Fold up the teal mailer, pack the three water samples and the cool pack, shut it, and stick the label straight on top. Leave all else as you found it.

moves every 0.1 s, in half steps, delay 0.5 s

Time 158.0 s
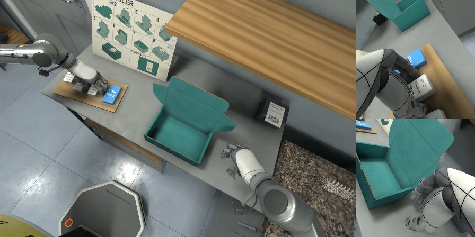C566 R561644272499600508486491599034t514525634i525576635m507576635r488576631e563565164 L423679360500600500402500521054t513484634i525414636m506414635r489414631e325606328

Lt501494499i500506499m500505500r500504500
Lt501494499i500507499m500505500r500504500
Li500506500m500505500r500504500
Lt501496500i500504500m500499500r500504500
Lt500495499i500502499m500501499r500505500
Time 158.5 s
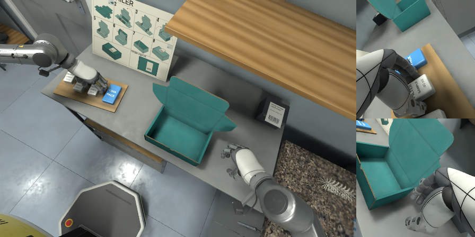C566 R562644272499600508486491599034t514525634i525576635m507576635r488576631e563565164 L423679360500600500402500521047t513481635i525417636m506418635r489417631e325606328

Lt501484496i499507498m500504498
Lt502473493i499512497m500508498
Lt503471492i499514497r500504499
Lt502472492i499515496m500508498
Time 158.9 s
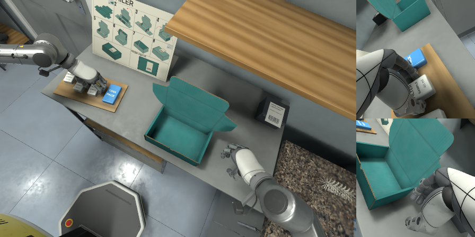C566 R561644272499600508486491599034t514525634i525576635m507576635r488576631e563565164 L423679360500600500402500521038t514477634i525424636m506423636r489423631e325606328

Lt502472492m500509498
Lt502472492
Lt502472492
Lt502472491
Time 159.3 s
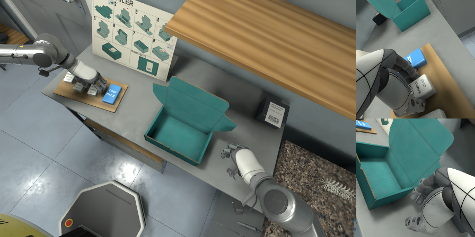C566 R562644272499600508486491599034t514525634i525576635m507576635r488576631e563565164 L423679360500600500402500521035t514476634i525424635m507424635r489425631e325606328

Lt502472491
Lt502472491
Lt502472491
Lt502472492
Lt502472492
L498498499t502472492
L498490499t502472491
L498480499t502472491
L498468499t502472492
L498458499t502472492e502476504
L498442499t502472492e502468504
L500434497t502472492e500470503
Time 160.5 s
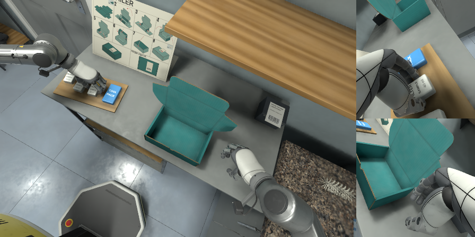C566 R562644272499600508486491599034t514525634i525576635m507576635r488576631e563565164 L423679360500600500402500521034t514475634i525425635m507425635r489425631e325606327

L498458496t502472492e499480502
L498484499t502472492
Lt502472492
Lt502472492
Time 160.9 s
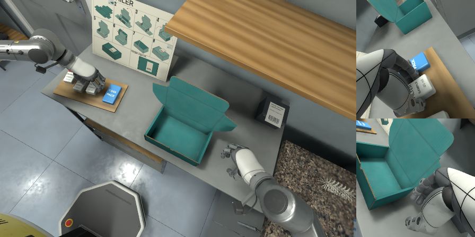C566 R562644272499600508486491599034t514525634i525576635m507576635r488576631e563565164 L423673360500600500402500521034t514475634i525425635m507425635r489425631e324603328

Lt502472492
Lt502472492
L498474496t502472492
L502432494t502472492
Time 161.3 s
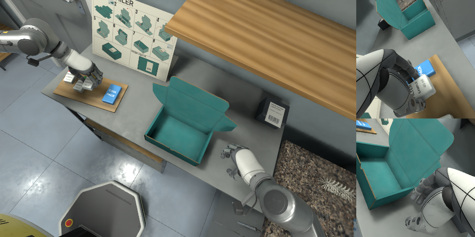C566 R562644272499600509486491599034t514525634i525576635m507576635r488576631e563566163 L423664360500600500402500521034t514475634i525425635m507425635r489425631e323598328

L524420481t502472492
L554440459t502472492m499509497
L577468442t502472492
L586486437t502472492
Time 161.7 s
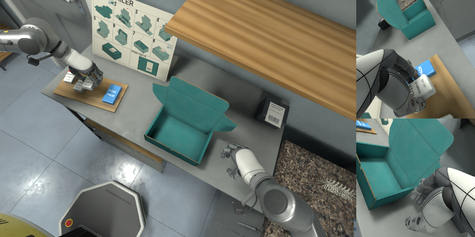C566 R562644272499600508486491599034t514525634i525576635m507576635r488576631e563565163 L423664360500600500402500521034t514475634i525425635m507425635r489425631e323598328

L586494437t502472492e561510527
L585496435t502472492e566510527
L585498435t502472492e568512525
L585500435t502472492r500505499
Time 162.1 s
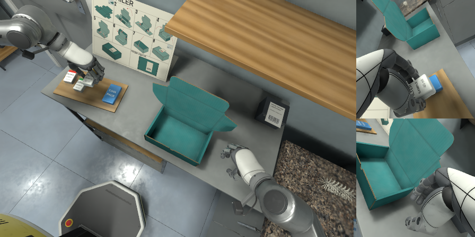C566 R561644272499600508486491599034t514525634i525576635m507576635r488576631e563565163 L431650354500600500402500521034t514475634i525425635m507425635r489425631e325593329

L587498439500502500500t502472492
L590498442500504500500t502472492
L593500447502506501500t502472492
L594500453502510501500t502472492
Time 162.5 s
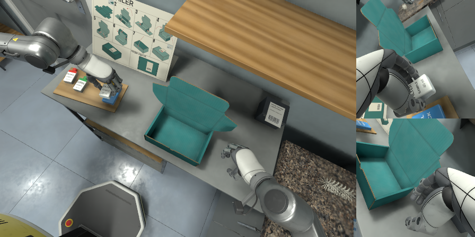C566 R562644272499600508486492599034t514525634i525576635m507576635r488576631e563565164 L451649340499600500402499521034t514475634i525425635m506425635r489425631e338594334

L595500457503512503500t502472492
L597502461502514504500t502472492
L599502465502516504500t502472492e621496486
L599504465505518504500t502472492e619490479
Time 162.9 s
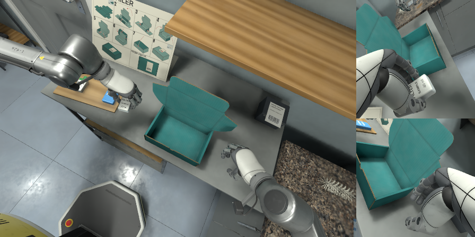C566 R562644272499600508486491599034t514525634i525576635m507576635r488576631e563566163 L471650327498600500403498523034t514475634i525425635m506425635r489425631e357598339

L584524471503514503500t502472492
L556556479502510501500t502472492
L526578490t501472492
L505592497501502498500t501472492
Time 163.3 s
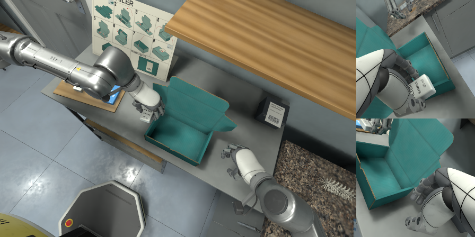C566 R562644272499600508486491599034t514525634i525576635m507576635r488576631e563566163 L492650318494600501406494532034t514475634i525425635m506425635r489425631e381599339

L496582502t501472492
L494560501t501472492
L496538499t501472492
L497528497t501472492
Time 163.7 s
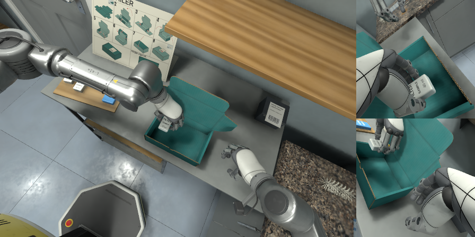C566 R562644272498600509486491599034t514525634i525576635m507576635r488576631e563566163 L508657313491600503409491541034t514475634i525425635m506425635r489425631e403601334

L497524500t501472492
L496522502t501472492
L494516501t501472492
L496506499t501472492
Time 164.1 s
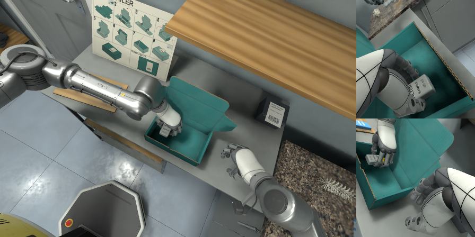C566 R562644272499600508486491599034t514525634i525576635m507576635r488576631e563566163 L509675312491600503410491542034t514475634i525425635m506425635r489425631e404611332

Lt501472492
Lt501472492
Lt501472492
L498500499t500485497i499507499m500504499r500502499
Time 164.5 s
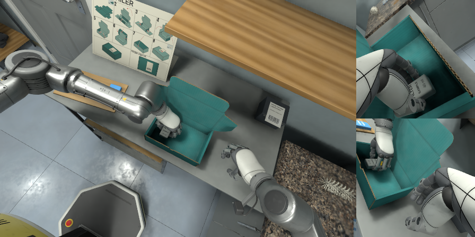C566 R562644272499600509486491599034t514525634i525576635m507576635r488576631e563566163 L509680312492600504410491542034t514475634i525425635m506425635r489425631e405615331

L500498497t500499500i500500501m500501500r500500501
L503482497t500501500i500499500m500499500r500499500e508484499
L504456495i500498500m500499500r500499500e510466503
L504430495m500499500r500499499
L504412495t500500499i500499500m500499500r500498500
L504400495t499504500i500496500m500495500r500495500
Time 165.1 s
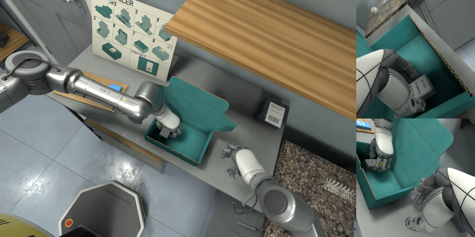C566 R562644272499600509486491599034t514525634i525576635m507576635r488576631e563566163 L509680312492600504409491542035t514477634i525425635m506425635r489425631e404616331

L504394495t499508500i500492500m500492500r500491500
L479414503498496499500t498509500i500489500m500489500r500489500
L435456519498490496500t499508500i500490500m500491500r500490500
L402488533498486496500t499504500m500494500
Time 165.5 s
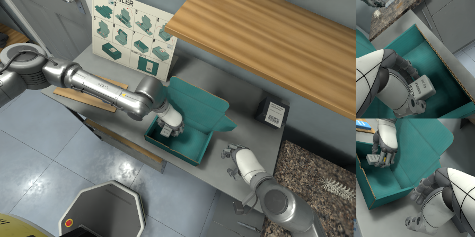C566 R562644272498600508486491599034t514525634i525576635m507576635r488576631e563565164 L511670312492600504409491541039t514478634i525423635m506423635r489423631e405610332

L390496536497484495500e386500525
L393498536497484495500
L395498532498484496500
L398498535497488497500
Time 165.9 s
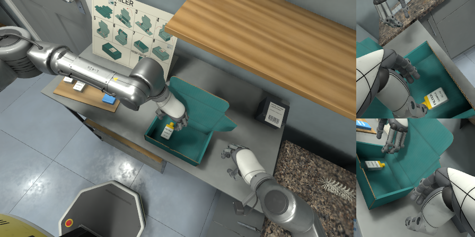C566 R562644272498600509486491599034t514525634i525576635m507576635r488576631e563565164 L509651312493600503408492540057t513486634i525413635m506413635r489413631e404599334

L399498541497490497500
L399500546
L399500549498496499500
L403498552
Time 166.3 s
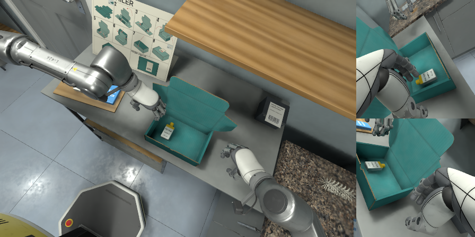C566 R561644273499600508485491599034t514525634i525576635m507576635r488576631e563565164 L489650319497600502405497530063t512489634i525409635m506409635r489409631e380599340

L403500554e420480478
L407498555e428474477
L406498557499502502500
L406498557
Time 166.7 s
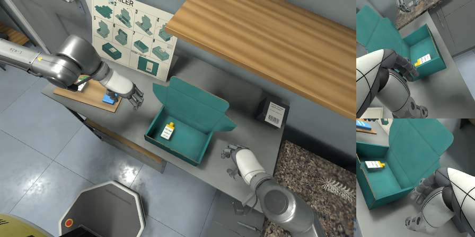C566 R562644272498600509486491599034t514525634i525576635m507576635r488576631e563565163 L465649330500600501403500522064t512489634i525409635m506409635r489409631e356598339

L406498557
L406500557499502502500
L407502555
L410510555502502501500e467494480
